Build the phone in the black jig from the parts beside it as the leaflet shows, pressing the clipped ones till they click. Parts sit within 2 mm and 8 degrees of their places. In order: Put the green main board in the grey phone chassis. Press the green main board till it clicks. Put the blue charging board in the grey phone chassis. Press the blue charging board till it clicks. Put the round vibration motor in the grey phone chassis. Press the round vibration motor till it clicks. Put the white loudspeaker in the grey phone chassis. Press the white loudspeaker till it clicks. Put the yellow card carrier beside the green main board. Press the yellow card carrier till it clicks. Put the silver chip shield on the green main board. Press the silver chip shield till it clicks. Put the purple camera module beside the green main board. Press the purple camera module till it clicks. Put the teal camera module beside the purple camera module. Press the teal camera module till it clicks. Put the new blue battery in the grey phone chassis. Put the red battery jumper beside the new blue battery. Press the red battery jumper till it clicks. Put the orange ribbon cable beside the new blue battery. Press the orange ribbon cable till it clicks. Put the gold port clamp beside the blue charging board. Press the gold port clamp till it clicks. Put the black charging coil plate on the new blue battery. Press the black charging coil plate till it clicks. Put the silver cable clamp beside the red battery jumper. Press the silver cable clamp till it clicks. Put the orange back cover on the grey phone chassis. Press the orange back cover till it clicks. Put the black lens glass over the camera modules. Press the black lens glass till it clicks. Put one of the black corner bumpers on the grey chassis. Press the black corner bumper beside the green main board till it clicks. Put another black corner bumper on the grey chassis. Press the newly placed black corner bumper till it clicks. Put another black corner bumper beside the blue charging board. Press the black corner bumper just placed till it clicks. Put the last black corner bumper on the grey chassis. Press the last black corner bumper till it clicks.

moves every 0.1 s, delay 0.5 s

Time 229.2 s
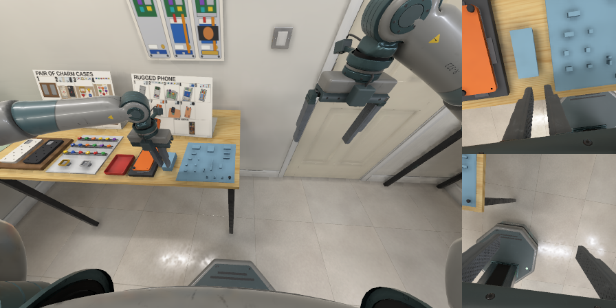C548 R565574334500600500600500494128e637544310 L439625351499600500600501495019e363549315

L565506493e556508534
L565508493e558509531
L564511493500501499500e561509528
L561513494e557513523
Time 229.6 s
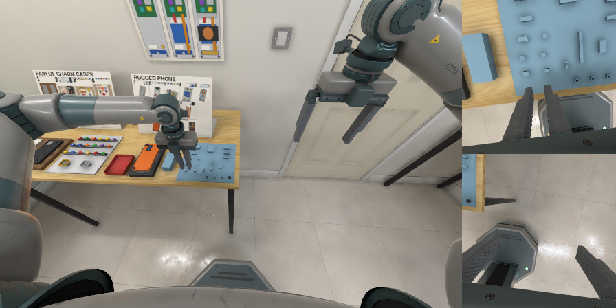C548 R565574334500600500600500494128e637544310 L461627349499600500600501495019e379549329

L555515494e552515518
L542516495e540515512
L528518496
L514512498
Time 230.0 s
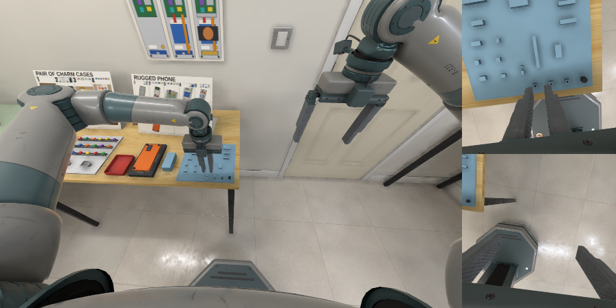C548 R565574334500600500600500494128e637544310 L483629347499600499600501495019e399551340

hold
hold
L499500499
hold
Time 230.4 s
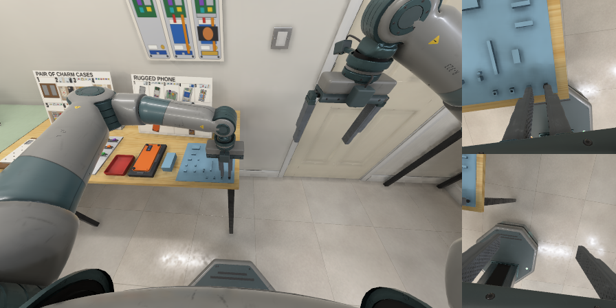C548 R565574334500600500600500494128e636544310 L498635345499600499600501495019e414556345

hold
hold
hold
L498499499
hold
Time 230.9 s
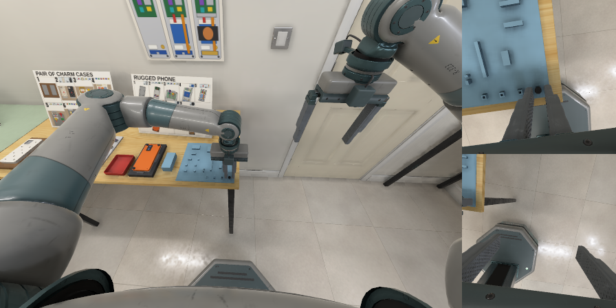C548 R565574334500600500600500494128e637544310 L500637345500600500600500494019e416557345

L498499499
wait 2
L499504499
L499509499501500500500
L499510499
L499507499
hold
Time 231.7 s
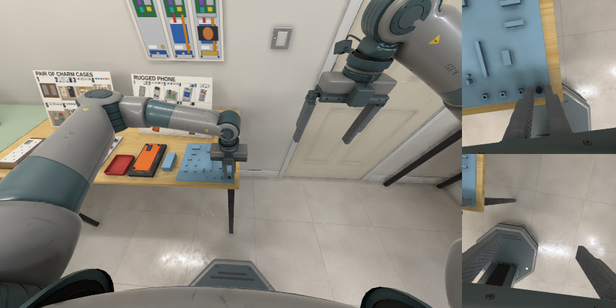C548 R565574334500600500600500494128e637544310 L499637345500600500600500495019e415557345

hold
hold
L499499499500500500496
hold
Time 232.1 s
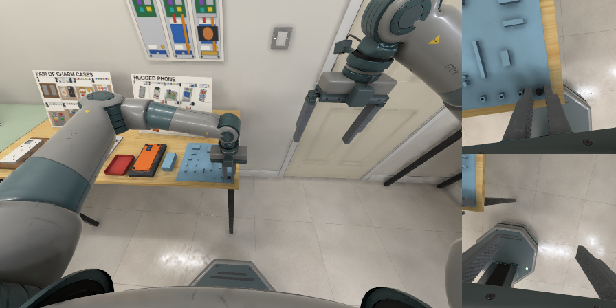C548 R565574334500600500600500494128e637544310 L499640345500600500600500494019e416559345

L500499499500500500496
hold
L499500499500500500497
hold
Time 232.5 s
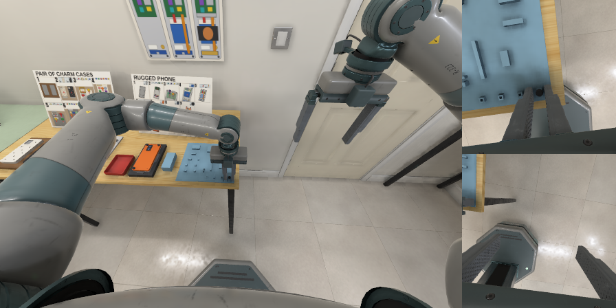C548 R565574334500600500600500494128e637544310 L499640345500600500600500494015e415559345

L499497499
L499494499
L499490500
L499488500
L493485500
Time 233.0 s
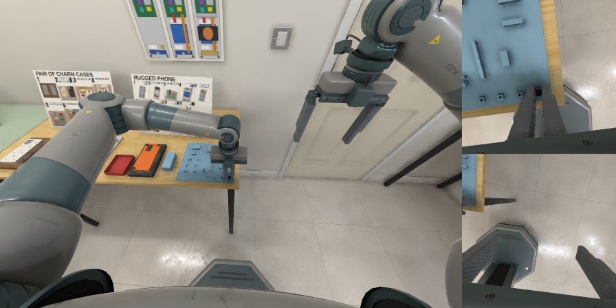C548 R565574334500600500600500494128e637544310 L499640345500600500600500494011e416559345

L483481501
L467478502
L450479503
L438482504
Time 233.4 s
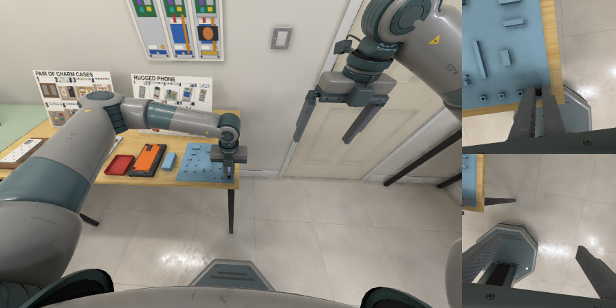C548 R565574334500600500600500494128e637544310 L499638345500600500600500495011e415558345

L432485505e437487473
L430488505
L430490506
L429493505
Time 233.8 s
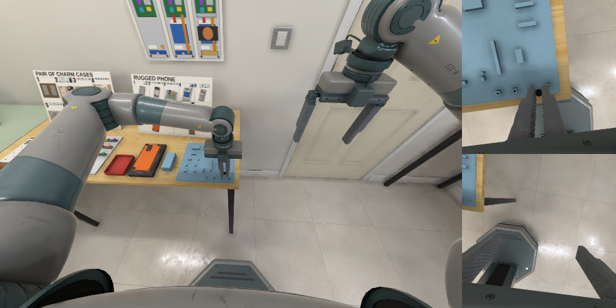C548 R565574334500600500600500494128e636544310 L490631346500600500600500494011e406554343

L429495505
L429496505500499501500e448497457
L429497505e452496455
L429499506e456498455
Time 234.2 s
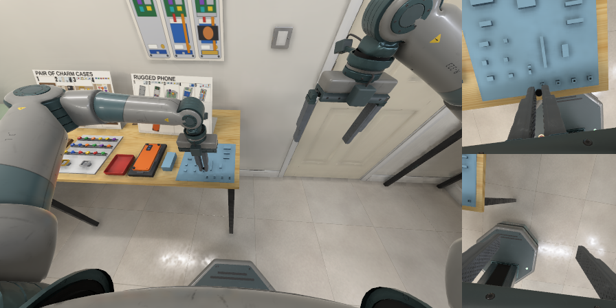C548 R565573334500600500600500494128e637544310 L468627348500600500600500494011e384549332

L429501506e460500454
L431504506e466502457
L434508505e470503460
L444512504
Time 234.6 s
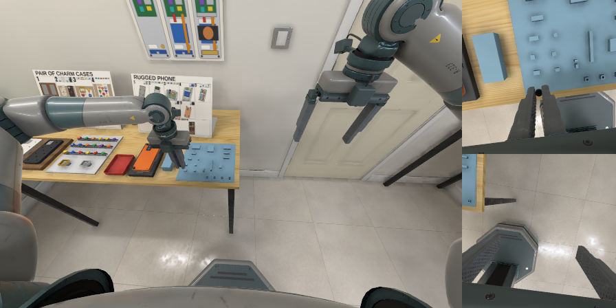C548 R565574334500600500600500494128e637544310 L444626350500600500600500495011e366549318

L459515502
L475514501
L489509500
hold
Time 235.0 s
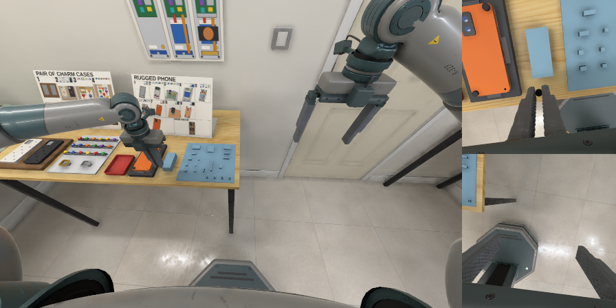C548 R565574334500600500600500494128e637544310 L421627353500600500600500495011e353549302

hold
L500499499
hold
hold
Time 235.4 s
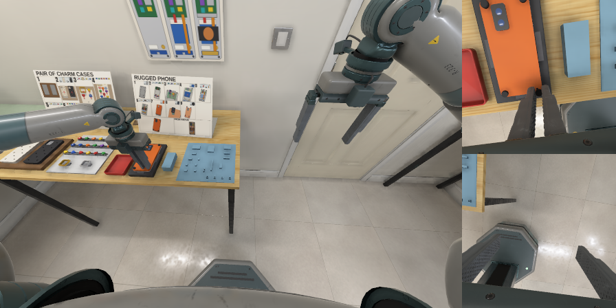C548 R565574334500600500600500494128e637544310 L410632354500600500600500495011e349551296

L501500499
L501502499
L501503499
L501503499
L500503499
L500503499
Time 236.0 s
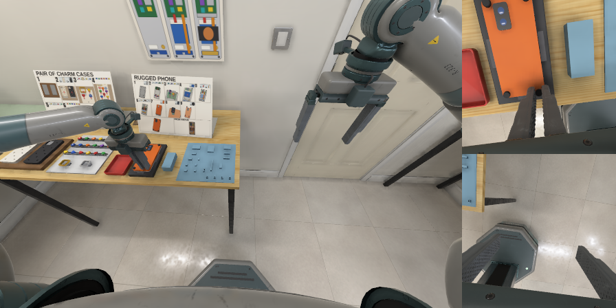C548 R565574334500600500600500494128e637544310 L409632354500600500600500495011e349551296

L500502499
hold
hold
hold
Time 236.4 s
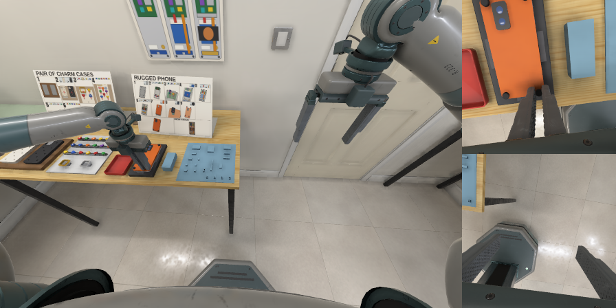C548 R565574334500600500600500494128e637544310 L409634354500600500600500495011e349552296

hold
L500500499500500500495
L500501499
hold
L500501499500500500515
L500500499500500500506
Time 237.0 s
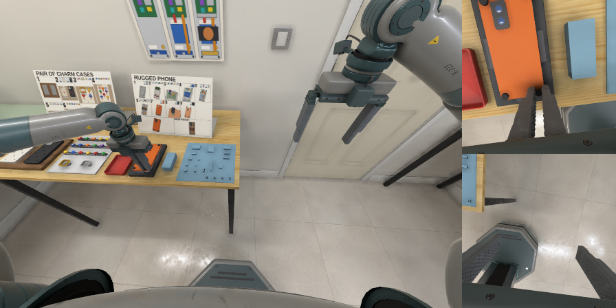C548 R565574334500600500600500494128e637544310 L409635354500600500600500495011e349552296

L501498499
L501493499
L501488499
L501489499
L500493499
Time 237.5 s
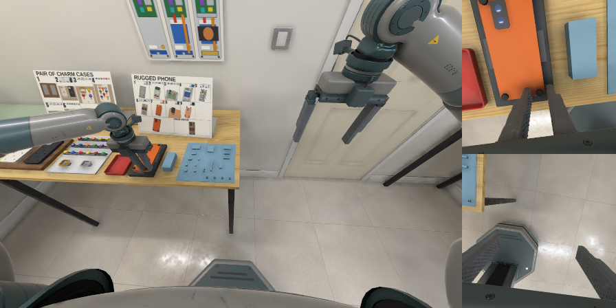C548 R565574334500600500600500494128e637544310 L409635354500600500600500495018e349552296

hold
L500498500
L500498500500500500483
hold
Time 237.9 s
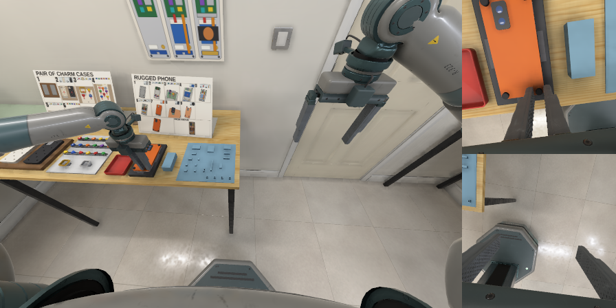C548 R565574334500600500600500494128e637544310 L409633354500600500600500495017e349552295

L501499499
hold
hold
L500502499
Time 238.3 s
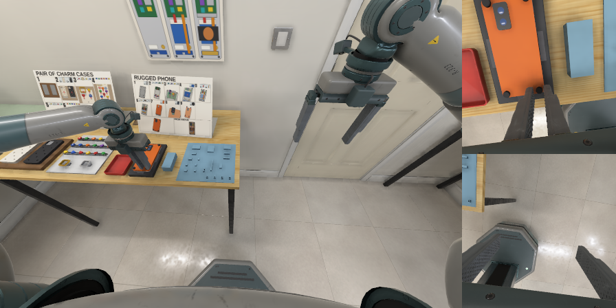C548 R565574334500600500600500494128e637544310 L409632354500600500600500495011e349551295

L500504499
L500507499
L501508499
L501506499
hold
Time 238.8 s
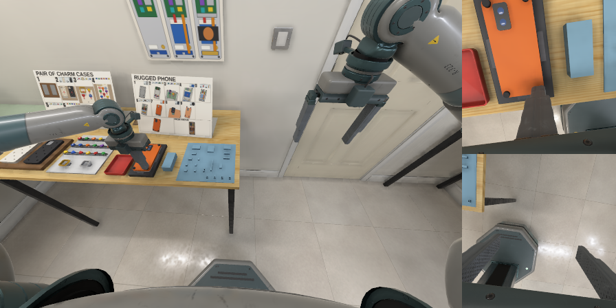C548 R565574334500600500600500494128e637544310 L409632354500600500600500495000e349552296

L500502499
L500500499
hold
hold
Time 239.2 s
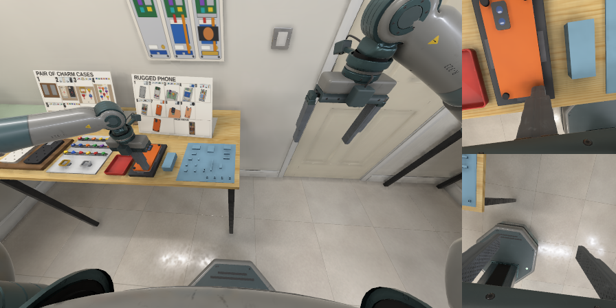C548 R565574334500600500600500494128e637544310 L409634354500600500600500495000e349552296

hold
L501494499
L500487499500500500540
L499475501500500500540
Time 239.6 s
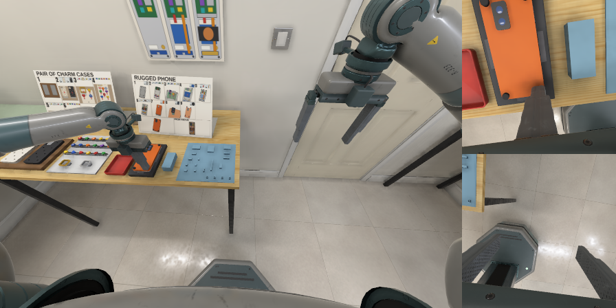C548 R565574334500600500600500494128e637545310 L409634354500600500600500495000e349552296

L498465504500500500540
L494456511500500500540e503483504
L491452517500500500540
L490456520500500500540
L491466518500501500540
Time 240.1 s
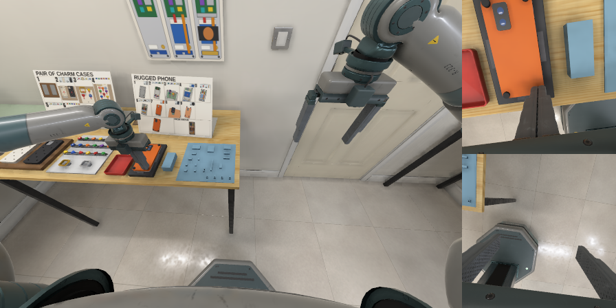C548 R565574334500600500600500494128e637544310 L409631354500600500600500495031e349551295

L494479512500501500519
hold
hold
hold
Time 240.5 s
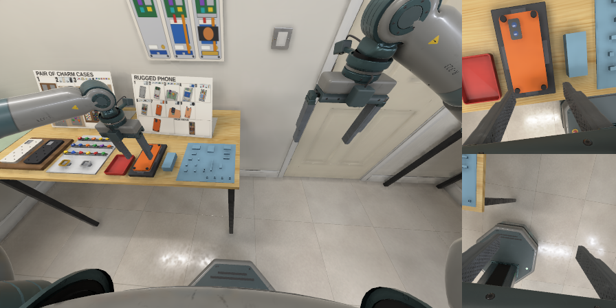C548 R565574334500600500600500494128e637544310 L407616359500600500600500495109e349546296

hold
hold
L501499499
L502499499
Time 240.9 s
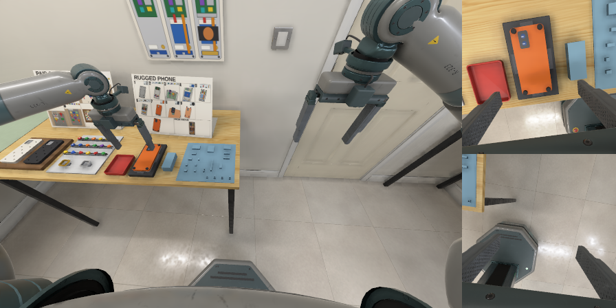C548 R565574334500600500600500494128e637544310 L405611362501600500600499494128e350544297

hold
L502499499
hold
hold
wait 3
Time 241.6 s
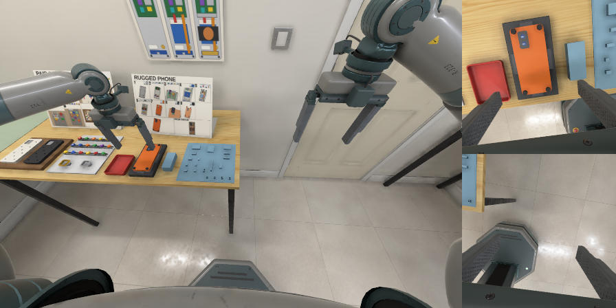C548 R565574334500600500600500494128e637544310 L405611362500600500600500494128e350544297

hold
hold
hold
hold
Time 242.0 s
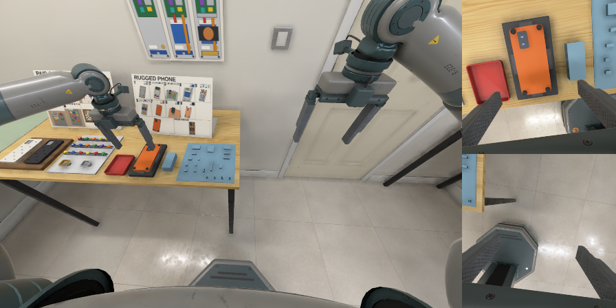C548 R565574334500600500600500494128e637544310 L406611362500600500600500494128e350544298

hold
hold
hold
hold
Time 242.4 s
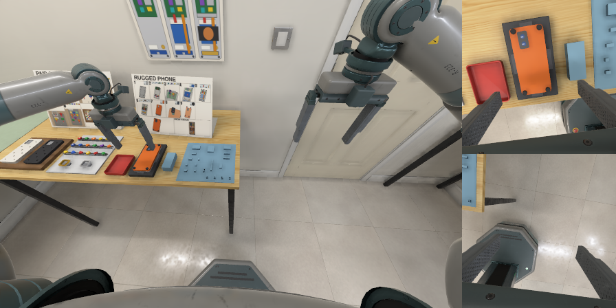C548 R565574334500600500600500494128e637544310 L406611362500600500600500494128e350544298

done
